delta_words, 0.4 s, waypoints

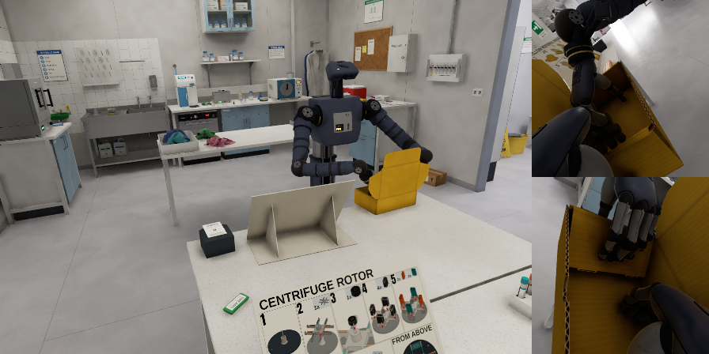R 541 710 1535, 2 100 5, 98 -1 -21, 83, tips 15 -2 125, 21 95 125, 4 96 124, -13 97 121, -27 94 107. L 662 679 1602, -21 98 -7, 89 22 40, 43, tips 16 -20 124, 21 -78 125, 4 -78 125, -12 -76 122, -27 -76 109. Base. Camera 726, -2 34 94, 100 5 0

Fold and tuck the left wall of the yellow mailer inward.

R left 3 down 12 away 1 tipaway 1 tipleft 1 close 1t500501500i500499500m501500501r500500500l500502499 L right 2 down 20 tipaway 9 tipright 10 close 14t500492499i500506500m500507500r500501500l500504500 B500500500
